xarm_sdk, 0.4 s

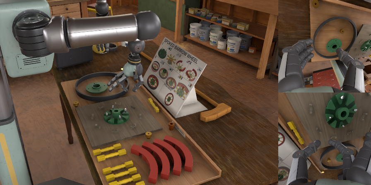R 471 -8 899, -9 12 -99, -98 18 11, 20, tips 0 -20 145, 23 102 129, 0 18 146, -23 102 129. L 476 410 958, -7 -23 -97, 5 -97 23, 64, tips 0 42 145, 23 -39 147, 0 -39 147, -23 -39 147. Base. Camera 20 -1168 1587, 34 80 -49, 92 -40 0
right.set_servo_cartesian([470.9, -7.8, 899.3, 173.4, 5.4, -101.3])
right.set_gripper_position(137)
right.move_thumb(0.0, -20.0, 144.6)
right.move_index(23.0, 102.4, 129.0)
right.move_middle(0.0, 18.0, 146.5)
right.move_ring(-23.0, 102.4, 129.0)
left.set_servo_cartesian([475.9, 410.0, 957.6, 166.8, 4.7, 2.1])
left.set_gripper_position(430)
left.move_thumb(0.0, 42.1, 145.0)
left.move_index(23.0, -39.4, 146.7)
left.move_middle(0.0, -39.4, 146.7)
left.move_ring(-23.0, -39.4, 146.7)
base.move(0.0, 0.0, 0.0)

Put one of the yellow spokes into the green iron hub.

right.set_servo_cartesian([486.5, -12.3, 904.3, 180.0, 0.3, -95.3])
right.set_gripper_position(140)
right.move_thumb(0.0, -20.4, 144.4)
right.move_index(23.0, 102.0, 129.2)
right.move_middle(0.0, 18.9, 146.9)
right.move_ring(-23.0, 102.0, 129.2)
left.set_servo_cartesian([475.9, 409.8, 957.5, 166.9, 4.7, 2.1])
left.set_gripper_position(434)
left.move_thumb(0.0, 41.7, 145.0)
left.move_index(23.0, -39.4, 146.9)
left.move_middle(0.0, -39.4, 146.9)
left.move_ring(-23.0, -39.4, 146.9)
